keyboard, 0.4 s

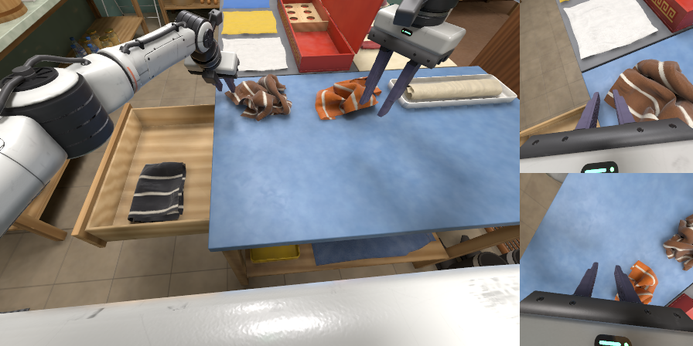R 258 311 398, 0 100 0, -58 0 82, 40. L -108 416 616, 10 84 53, 98 0 -18, 32. Base. Head -5 56. Camera 1248, 0 83 56, 100 0 0

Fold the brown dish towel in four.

L> d1 f13 w1
